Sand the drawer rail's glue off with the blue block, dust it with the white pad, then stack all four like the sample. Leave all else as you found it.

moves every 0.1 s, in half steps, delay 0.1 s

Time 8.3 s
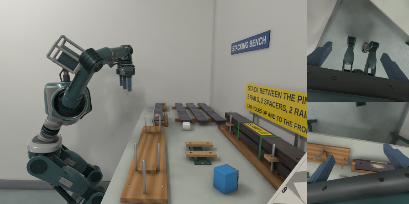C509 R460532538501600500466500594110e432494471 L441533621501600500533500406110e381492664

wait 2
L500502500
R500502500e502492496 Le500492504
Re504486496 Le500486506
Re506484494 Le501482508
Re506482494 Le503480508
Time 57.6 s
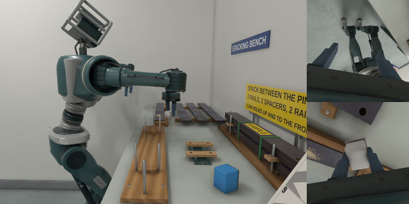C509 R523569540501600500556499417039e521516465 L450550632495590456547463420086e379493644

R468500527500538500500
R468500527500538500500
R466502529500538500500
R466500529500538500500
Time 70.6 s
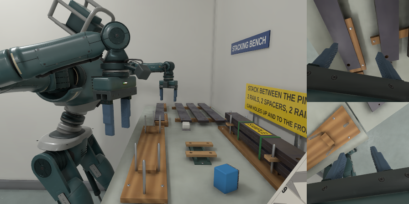C509 R475540370500600499457500410056e406508352 L522553573500600500585500448086e459502615

hold
hold
L494510523500492500500
L486520547500484500500
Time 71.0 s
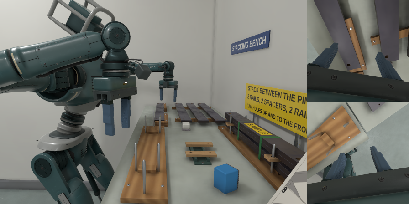C509 R475540370500600499457500410056e406508352 L522553573501600500585500448086e459502615

L479530572500476500500
L477534586500470500500
L473538592500468500500
L473538594500468500500
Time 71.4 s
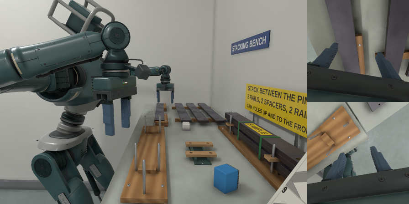C509 R475540370500600499457500410056e406508352 L517560589500600500594499465086e449510618

L473540594502468500500
L475538590502468500500
L478532576500474500500
L483524560500480500500
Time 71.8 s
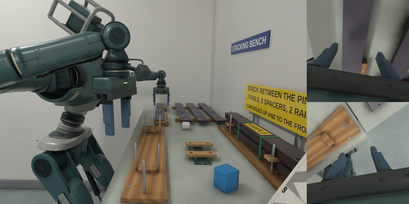C509 R475540370500600499457500410056e406508352 L512568609501600500599499488086e438518620

L490512533502488500500
hold
hold
hold
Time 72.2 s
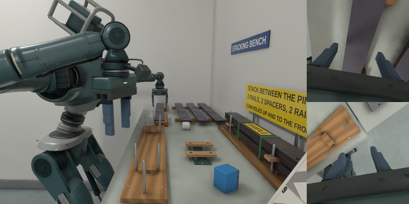C509 R475540370500600499457500410056e406508352 L510570615501600500600499495086e434520620

L500524504500500500489
L500546506
L500548504
L500536500
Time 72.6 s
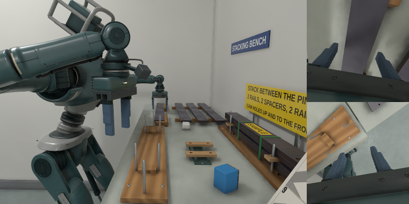C509 R475540370500600499457500410056e406508352 L510577615501600500600499495086e434519620

L500520500
hold
hold
L500500500500500500480
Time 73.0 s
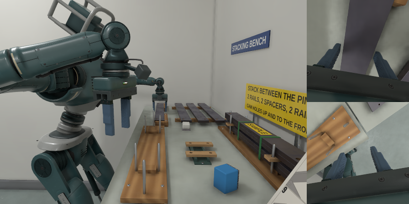C509 R475540370500600499457500410056e406508352 L510580615501600500600499495075e435519620

hold
hold
hold
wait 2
L500472500500500500490
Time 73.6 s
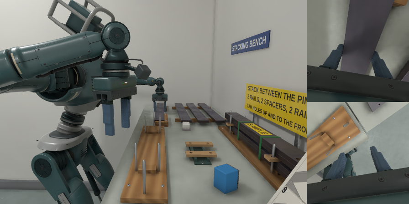C509 R475540370500600499457500410056e406508352 L510580615501600500600499495062e435519620

L502440500
L502410498500500500500
L502394494
L500396474e514500499
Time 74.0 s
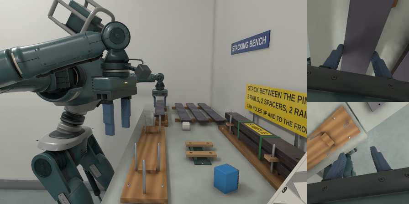C509 R475540370500600499457500410056e406508352 L510569615501600500600499495062e435518620

L496410446e520498498
L492442418
L490472398
L487492389
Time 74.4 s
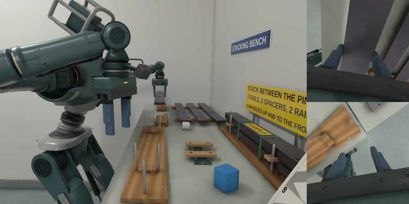C509 R475540370500600499457500410056e406508352 L509551605501600500600499496062e438517620

L489498384
L489500384
L487498385
L487498387
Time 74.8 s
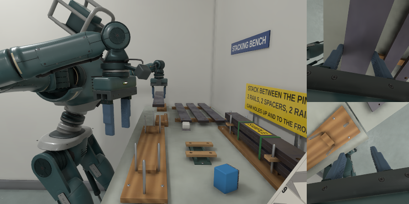C509 R475540370500600499457500410056e406508352 L507551581500600501600500496062e444513619

L489498386
L489500384
L489500384e580450466
L489498386e583440454
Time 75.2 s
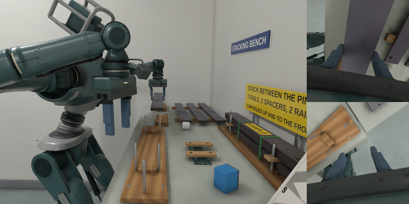C509 R475540370500600499457499410056e406508352 L504551557500600501600500496062e457505615

L489498386
L487498385
L487498385
L489498383e583454407
